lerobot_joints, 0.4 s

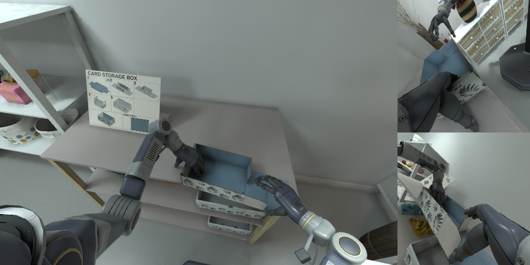R joints 54 -15 -14 105 72 -82 -77, 398 -169 874, 41 49 -77, 67 41 62, 96, tips 15 -12 123, 21 105 124, 4 107 125, -13 107 122, -28 104 102. L joints 14 36 -20 64 48 -100 -92, 494 128 818, 2 2 -100, 19 98 2, 96, tips 15 12 123, 21 -105 125, 4 -106 125, -13 -107 121, -28 -104 102. Torso joints 600. Base. Camera 108 14 1463, 69 12 -71, 17 -99 0
{"right_j1.pos": 53.9, "right_j2.pos": -14.6, "right_j3.pos": -14.4, "right_j4.pos": 105.1, "right_j5.pos": 72.1, "right_j6.pos": -82.0, "right_j7.pos": -77.3, "right_grip.pos": 100, "right_thumb_x.pos": 15.4, "right_thumb_y.pos": -12.1, "right_thumb_z.pos": 123.0, "right_index_x.pos": 21.3, "right_index_y.pos": 105.0, "right_index_z.pos": 124.5, "right_middle_x.pos": 3.9, "right_middle_y.pos": 106.6, "right_middle_z.pos": 124.9, "right_ring_x.pos": -12.5, "right_ring_y.pos": 107.0, "right_ring_z.pos": 121.7, "right_little_x.pos": -27.9, "right_little_y.pos": 104.1, "right_little_z.pos": 102.2, "left_j1.pos": 14.3, "left_j2.pos": 35.8, "left_j3.pos": -20.0, "left_j4.pos": 63.9, "left_j5.pos": 47.8, "left_j6.pos": -99.9, "left_j7.pos": -91.5, "left_grip.pos": 100, "left_thumb_x.pos": 15.0, "left_thumb_y.pos": 12.3, "left_thumb_z.pos": 123.0, "left_index_x.pos": 21.0, "left_index_y.pos": -104.8, "left_index_z.pos": 124.5, "left_middle_x.pos": 3.7, "left_middle_y.pos": -106.3, "left_middle_z.pos": 125.2, "left_ring_x.pos": -12.8, "left_ring_y.pos": -107.0, "left_ring_z.pos": 121.2, "left_little_x.pos": -28.1, "left_little_y.pos": -104.3, "left_little_z.pos": 102.2, "t1.pos": 600.1, "forward.pos": 0.0, "left.pos": 0.0, "turn_left.pos": 0.0}

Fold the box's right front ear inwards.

{"right_j1.pos": 49.6, "right_j2.pos": -8.2, "right_j3.pos": -22.0, "right_j4.pos": 100.0, "right_j5.pos": 71.8, "right_j6.pos": -75.0, "right_j7.pos": -74.1, "right_grip.pos": 100, "right_thumb_x.pos": 15.1, "right_thumb_y.pos": -11.3, "right_thumb_z.pos": 123.4, "right_index_x.pos": 20.5, "right_index_y.pos": 105.9, "right_index_z.pos": 124.1, "right_middle_x.pos": 3.9, "right_middle_y.pos": 106.7, "right_middle_z.pos": 124.9, "right_ring_x.pos": -12.5, "right_ring_y.pos": 107.2, "right_ring_z.pos": 121.7, "right_little_x.pos": -27.5, "right_little_y.pos": 104.4, "right_little_z.pos": 102.8, "left_j1.pos": 13.6, "left_j2.pos": 35.6, "left_j3.pos": -21.3, "left_j4.pos": 63.1, "left_j5.pos": 45.4, "left_j6.pos": -98.7, "left_j7.pos": -90.7, "left_grip.pos": 100, "left_thumb_x.pos": 15.1, "left_thumb_y.pos": 12.4, "left_thumb_z.pos": 123.2, "left_index_x.pos": 21.2, "left_index_y.pos": -106.4, "left_index_z.pos": 124.0, "left_middle_x.pos": 1.6, "left_middle_y.pos": -105.0, "left_middle_z.pos": 128.1, "left_ring_x.pos": -12.7, "left_ring_y.pos": -107.2, "left_ring_z.pos": 121.2, "left_little_x.pos": -28.2, "left_little_y.pos": -103.7, "left_little_z.pos": 102.1, "t1.pos": 599.3, "forward.pos": 0.0, "left.pos": 0.0, "turn_left.pos": 0.0}
